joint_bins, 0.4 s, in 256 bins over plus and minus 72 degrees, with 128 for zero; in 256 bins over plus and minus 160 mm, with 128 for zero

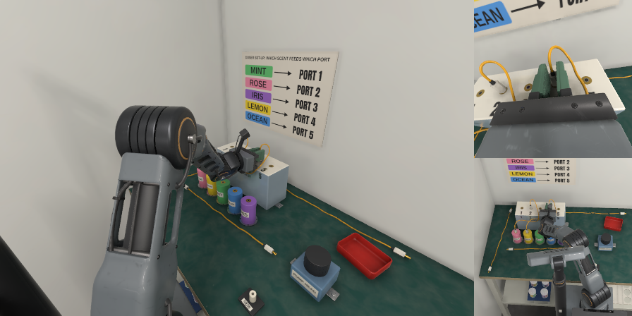R joints -40 27 107 53 -52 145, 585 285 180, 100 1 -9, 1 -100 0, 14. Torso joints 430. Base. Camera 94 -205 530, 55 69 -47, 78 -63 -2

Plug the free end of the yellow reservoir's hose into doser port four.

128 129 128 127 127 130 0 128 128 128 128
